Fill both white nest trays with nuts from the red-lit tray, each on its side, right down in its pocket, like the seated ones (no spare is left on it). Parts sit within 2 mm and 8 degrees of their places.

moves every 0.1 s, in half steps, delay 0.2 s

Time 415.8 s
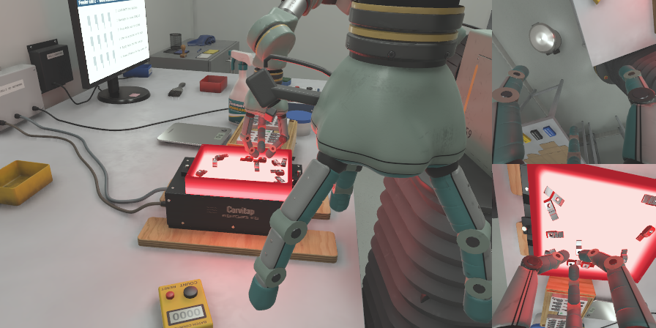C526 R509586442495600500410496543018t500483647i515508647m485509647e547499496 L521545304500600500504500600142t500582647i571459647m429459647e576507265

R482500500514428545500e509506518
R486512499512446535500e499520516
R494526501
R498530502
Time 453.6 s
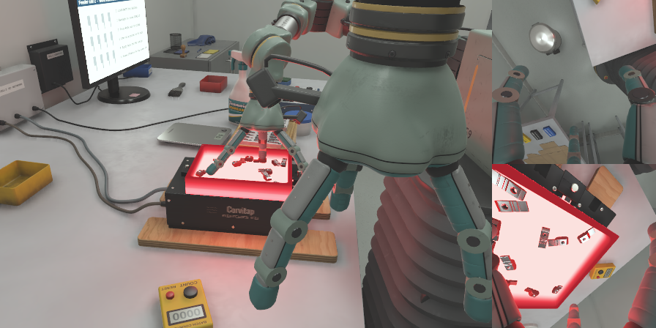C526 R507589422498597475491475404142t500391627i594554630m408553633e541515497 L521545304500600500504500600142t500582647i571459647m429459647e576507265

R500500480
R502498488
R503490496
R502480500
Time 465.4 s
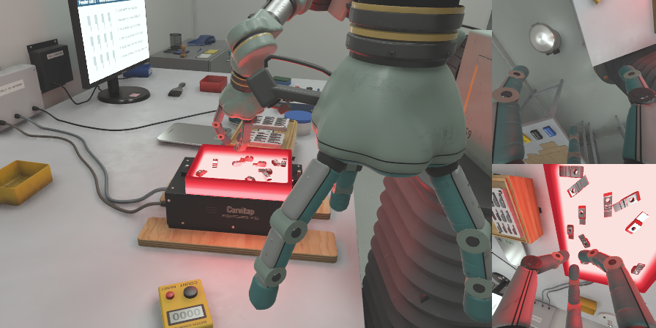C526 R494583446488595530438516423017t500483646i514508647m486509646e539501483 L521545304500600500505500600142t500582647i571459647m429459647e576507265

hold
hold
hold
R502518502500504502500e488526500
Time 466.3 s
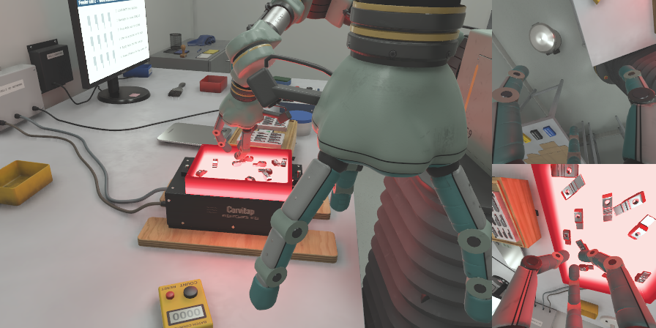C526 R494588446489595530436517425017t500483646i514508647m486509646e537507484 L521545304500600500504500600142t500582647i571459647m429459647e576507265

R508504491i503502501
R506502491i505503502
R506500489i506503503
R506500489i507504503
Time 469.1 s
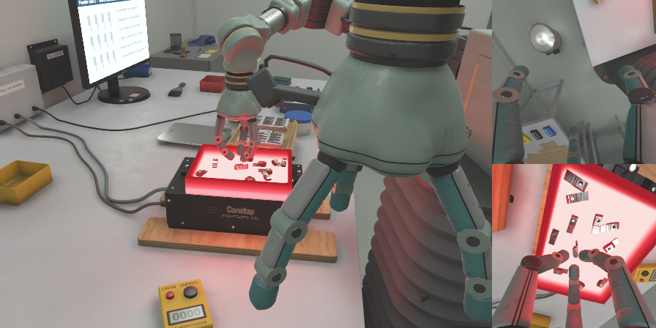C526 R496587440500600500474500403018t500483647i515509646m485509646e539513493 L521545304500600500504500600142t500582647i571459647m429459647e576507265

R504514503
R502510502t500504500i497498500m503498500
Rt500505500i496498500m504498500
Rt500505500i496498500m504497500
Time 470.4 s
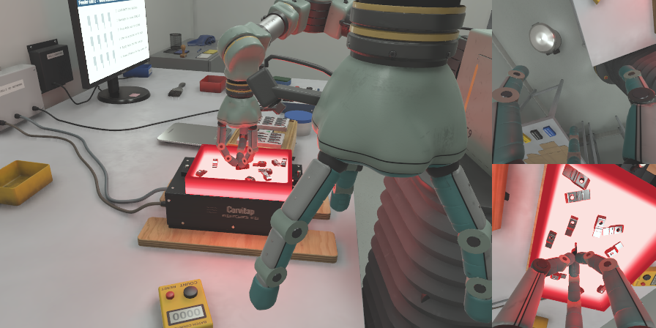C526 R496591440500600500476500403001t500493647i508506647m493504646e539515494 L521545304500600500504500600142t500582647i571459647m429459647e576507265

Rt500510495i487492492m513493493
Rt500511494i486491491m514492492
Rm514492491
hold
R504498501
R504492501
R504484501
R502470502
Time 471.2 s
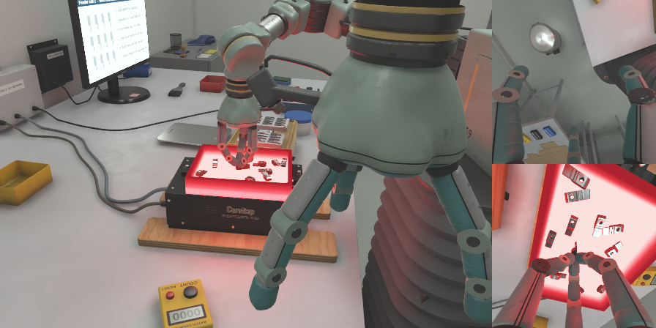C526 R496591440500600500476500403000t500493647i508506647m494504646e539515494 L521545304500600500504500600142t500582647i571459647m429459647e576507265

R502460502
R502462502
R504468503
R504478503
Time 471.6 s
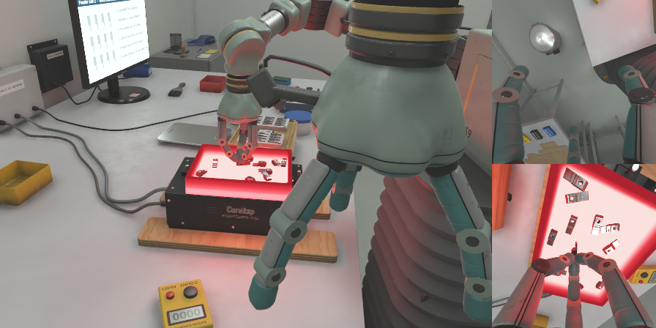C526 R496587440500600500475500403000t500493647i507506647m494503646e539513494 L521545304500600500505500600142t500582647i571459647m429459647e576507265

R502484502
hold
R502494500
hold
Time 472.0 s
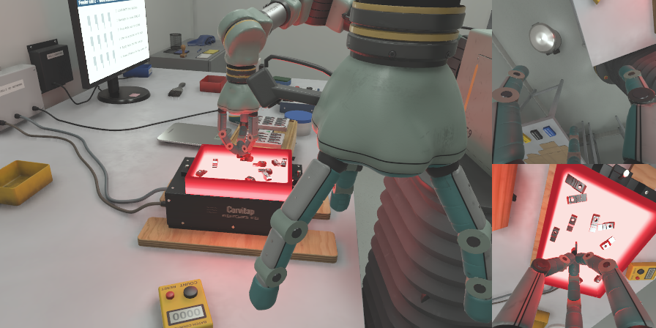C526 R496583440500600500476500403000t500493647i507506647m494503646e540511494 L521545304500600500504500600142t500582647i571459647m429459647e576507265

hold
R506480513500502500500
R507462528500506500500
R513450560500512500500
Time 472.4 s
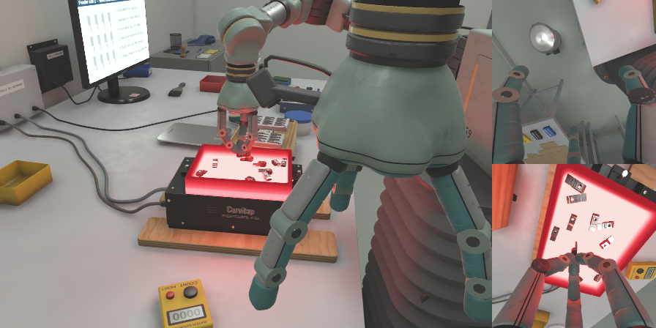C526 R496583439500600500475500403000t500493647i507506647m494503646e540511493 L521545304500600500504500600142t500582647i571459647m429459647e576507265

R519452591500518498500
R523462621498524498500
R528474640498528498500
R528488648500530500500
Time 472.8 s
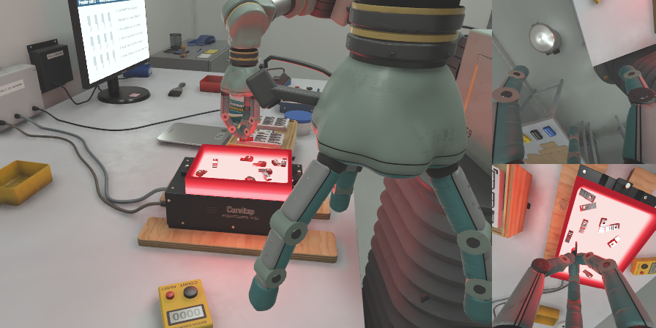C526 R498576449500600500469500405000t500493647i507506647m494503646e545507499 L521545304500600500504500600142t500582647i571459647m429459647e576507265

R530502651500532498500
R530514651500532498500e572516577
R530524649500532498500
R528538646502530500500
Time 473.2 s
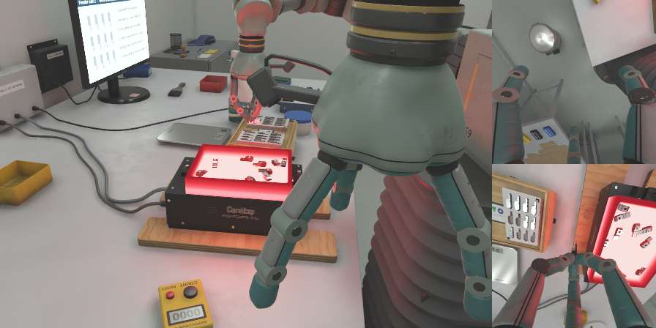C526 R502574473501600499453500412000t500493647i507506647m494503646e557508514 L521545305500600500505500600142t500582647i571459647m429459647e576507265

R528552638502528498500
R524564619502524498500
R518570593500520498500
R512566562
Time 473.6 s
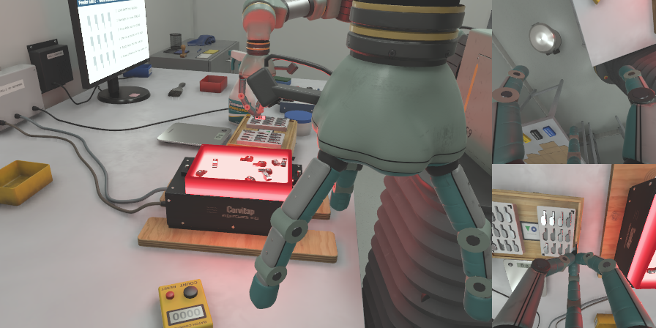C526 R507581496501600500439500421000t500493647i507506647m494503646e569513525 L521545305500600500504500600142t500582647i571459647m429459647e576507265

R509556536500508500500
R507540516
R505524507
hold
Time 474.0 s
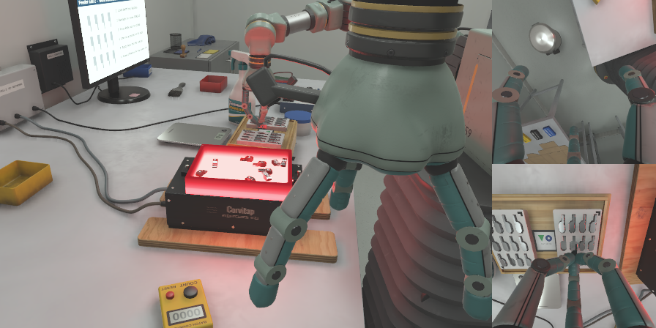C526 R509592506502600499433501425000t500493647i507506647m494503646e573519530 L521545305500600500504500600142t500582647i571459647m429459647e576507265

R502504500
hold
hold
hold
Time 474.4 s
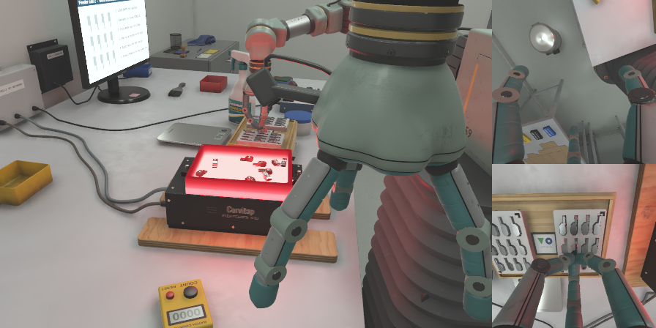C526 R509594507502600499433501426000t500493647i507506647m494503646e573521530 L521545305500600500505500600142t500582647i571459647m429459647e576507265

hold
hold
R502496498
R503496496
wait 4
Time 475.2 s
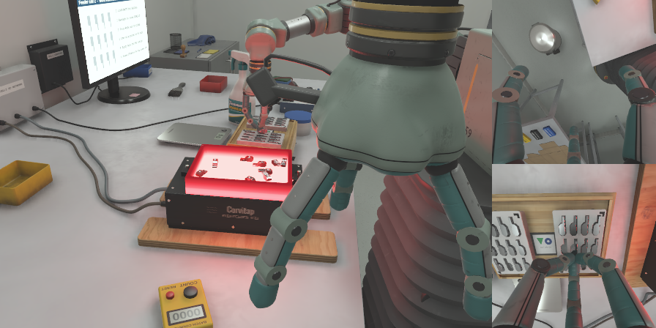C526 R509595507502600499433501426000t500493647i507506647m494503646e573521530 L521545305500600500504500600142t500582647i571459647m429459647e576507265

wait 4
R502506500
R502514502502502500500
R502516502
R502512502
R502510500
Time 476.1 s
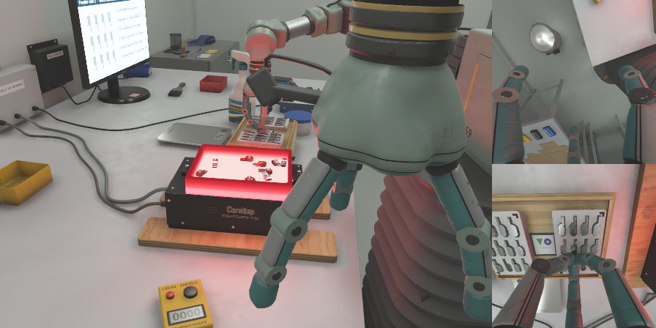C526 R509596507502600499433501426000t500493647i507506647m494503646e573522530 L521545305500600500504500600142t500582647i571459647m429459647e576507265

R502508500500500502500
R502506498
R502504498
hold
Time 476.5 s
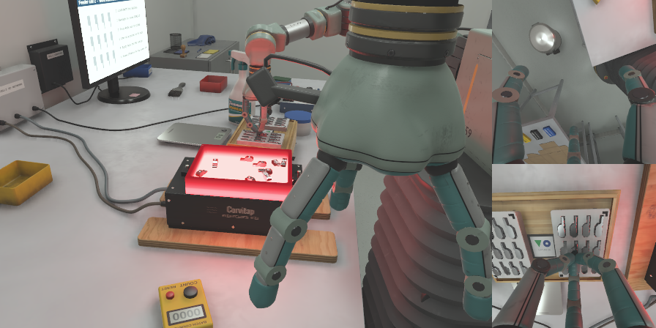C526 R509598507502600500432501426000t500493647i507506647m494503646e573523530 L521545305500600500504500600142t500582647i571459647m429459647e576507265

hold
R502498500
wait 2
Rt500510495i488491492m511493493
Rt500503497i495495495m505497496
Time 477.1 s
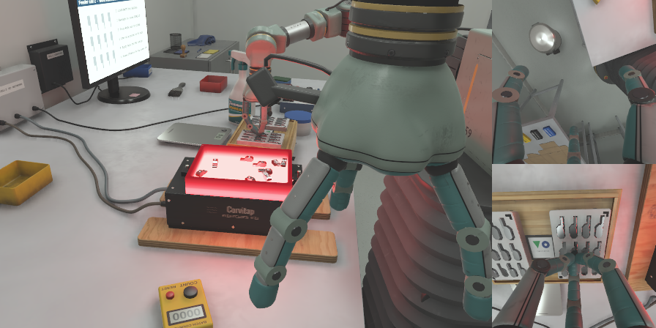C526 R509599507501600500432501426000t500493647i507506647m494503646e573523531 L521545305500600500504500600142t500582647i571459647m429459647e576507265

Rt500496500i502499499m497502500
Rt500493500i505501500m494504501
Ri506502501
Ri504502501
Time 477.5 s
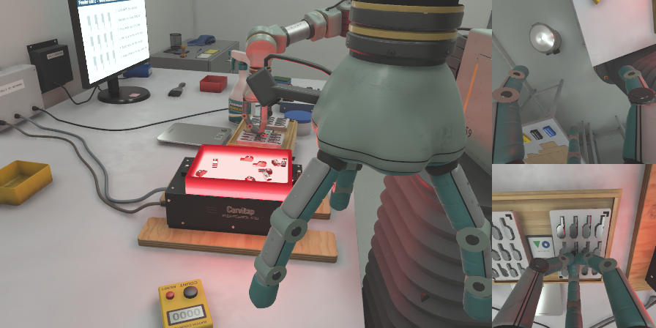C526 R509599507501600500432501426002t500491646i508505646m493504646e573523531 L521545305500600500504500600142t500582647i571459647m429459647e576507265

Rt500499500m498501500
hold
R502494500t500497500i503501500m497502500
R502492500
R502484500i502501500m498501500
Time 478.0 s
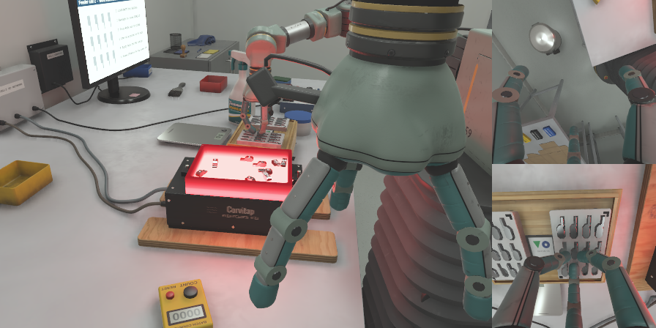C526 R509599507501600500432501426012t500486647i512507647m488507647e573523531 L521545305500600500504500600142t500582647i571459647m429459647e576507265

R502476498
R504462480500482498500
R506446446501448494500
R507440414500416490500e457448459
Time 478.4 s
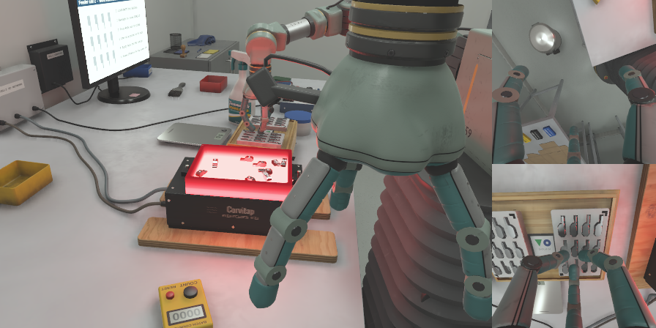C526 R509596507501600500432501426017t500483647i515508647m486508647e573523531 L521545305500600500504500600142t500582647i571459647m429459647e576507265

R509446394500396488500
R511458384499386485500
R511468382497382483500
R511476382493382482500
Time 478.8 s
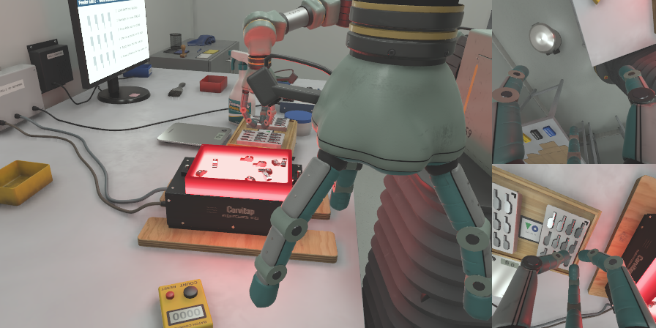C526 R509588494506600502472503404017t500483647i515508647m486508647e568516526 L521545305500600500505500600142t500582647i571459647m429459647e576507265

R511480382491382482500
R511484382489382482500
R511486380487382481500
R511488380484382478500
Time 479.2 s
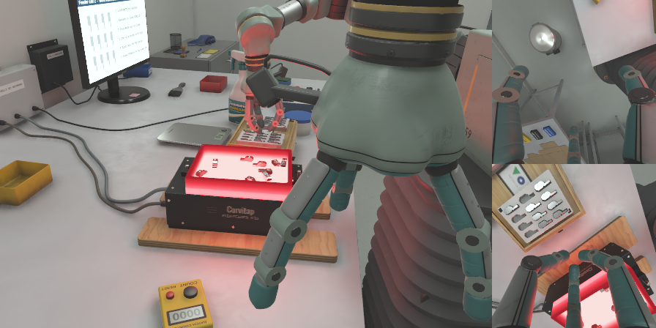C526 R511584474513599505537500407017t500483647i515508647m486508647e558510516 L521545305500600500505500600142t500582647i571459647m429459647e576507265

R511490382482384478500
R511492382480384478500
R511494382478384475500
R510496388478390477500
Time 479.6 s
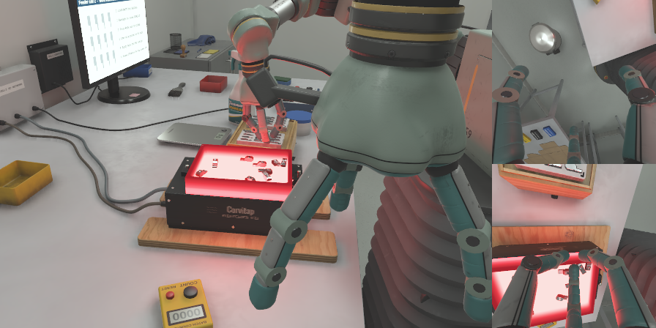C526 R512583455521597508585486450017t500483647i515508647m486508647e547506502 L521545304500600500504500600142t500582647i571459647m429459647e576507265

R510498398478402477500
R510500416481418482500
R508504436482436486500
R506506456488454489500
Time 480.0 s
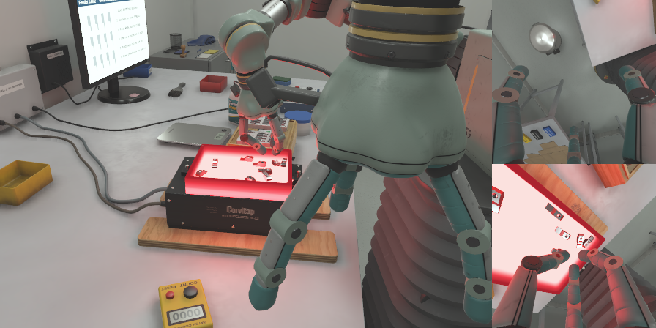C526 R513582437527595512595471509017t500483647i515508647m486508647e539506486 L521545304500600500504500600142t500582647i571459647m429459647e576507265

R505504474491472494500
R503502486494484497500
hold
R502500498
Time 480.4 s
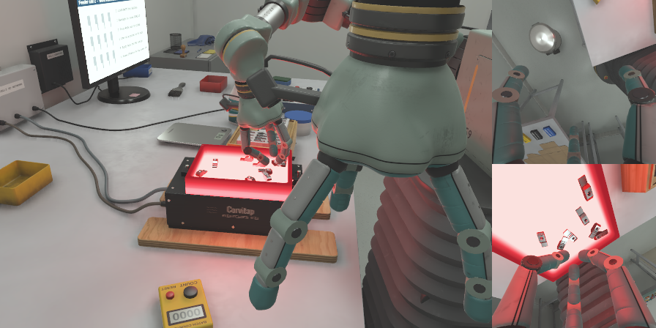C526 R514583429530595513588468535017t500483647i515508647m486508647e535507478 L521545304500600500504500600142t500582647i571459647m429459647e576507265

R504500501500500500500
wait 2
R502498502
hold
R502508502
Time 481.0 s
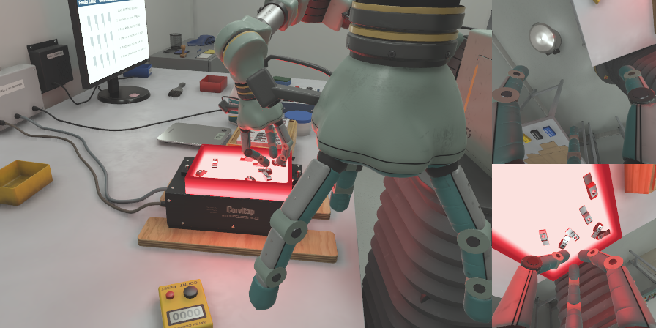C526 R514584429530595512587468536017t500483647i515508647m486508647e535508478 L521545304500600500505500600142t500582647i571459647m429459647e576507265

R504528501500496500500
R504542501
R504540501
R500528502
R498514500
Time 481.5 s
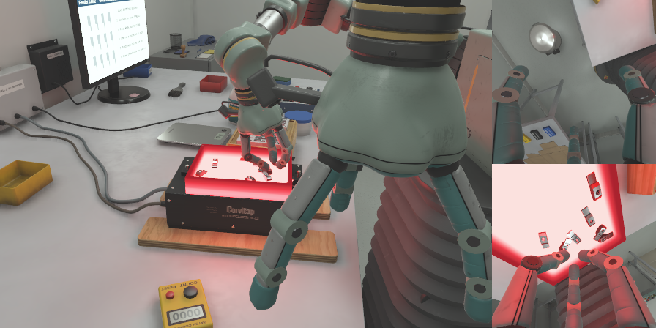C526 R514587429530594513587467537017t500483647i515508647m486508647e534510477 L521545304500600500504500600142t500582647i571459647m429459647e576507265

R496508499
R494506499t500496502
R492504498t500494503
R490502498t500492504
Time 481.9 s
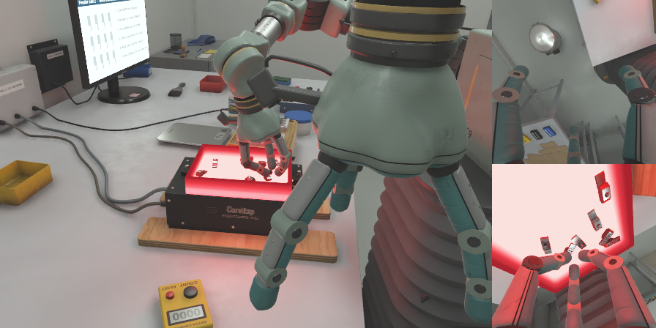C526 R513590428530595513587468538014t500487644i515508647m486508647e533512477 L521545304500600500504500600142t500582647i571459647m429459647e576507265

R488502498t500490505
R490502498t500489505
R492500498t500495502
R493492496t500502499
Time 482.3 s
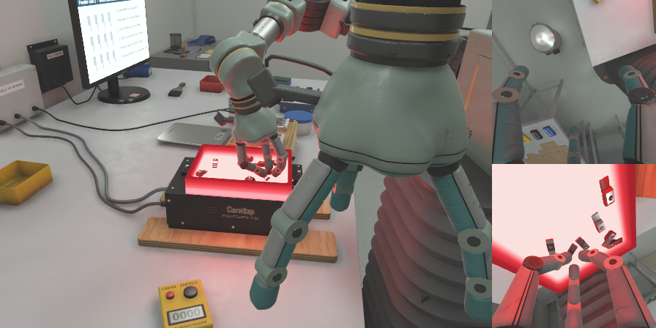C526 R511590428530595513587468538017t500484646i515508647m486508647e532512475 L521545304500600500505500600142t500582647i571459647m429459647e576507265

R493484496t500503498
R493472496
R496460499500502502500
R500448500499506506500
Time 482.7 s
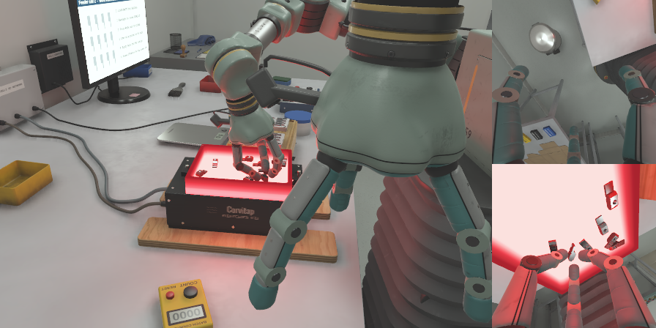C526 R510590427530595513587467538019t500481647i515508647m486508647e532512473 L521545304500600500505500600142t500582647i571459647m429459647e576507265

R504444503499520516500
R507450504496538530500
R511468506494552540500e529472561
R511490506492558541500e526488564
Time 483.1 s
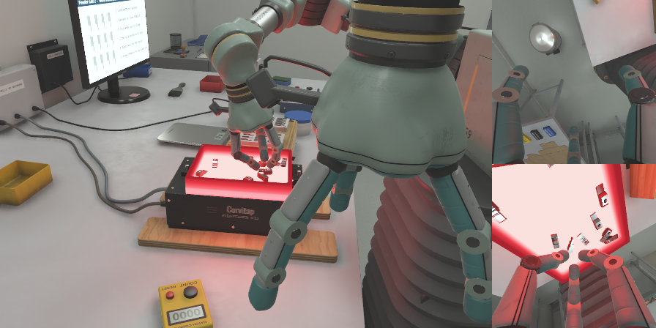C526 R509583426527595512589470535018t500483646i515508647m486508647e534508474 L521545304500600500504500600142t500582647i571459647m429459647e576507265

R511510504491554537500
R508526502490544529500
R506530501492530519500
R504524501
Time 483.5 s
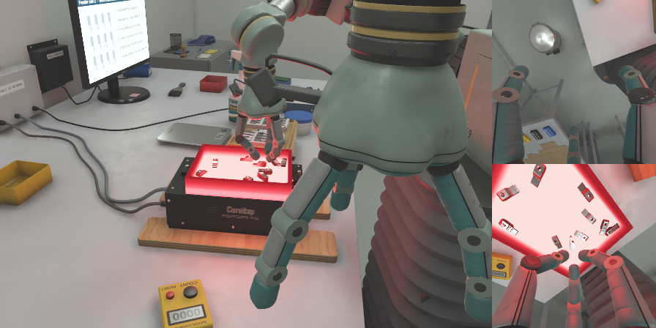C526 R509581427508600504599492507018t500483646i515508647m486508647e538505484 L521545304500600500505500600142t500582647i571459647m429459647e576507265

R504514501
hold
hold
hold
